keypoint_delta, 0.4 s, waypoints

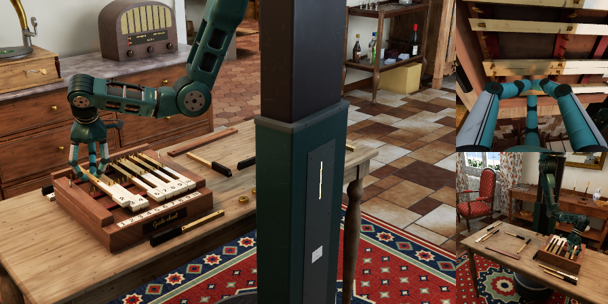R -375 575 1197, -2 99 -14, 20 -13 -97, 9, tips 0 -11 149, 6 4 152, -18 10 153. Base. Camera 680, -1 40 92, 100 3 0

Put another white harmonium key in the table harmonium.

R500503500502498491498501509t500500500i491495495m512494495 B500500500
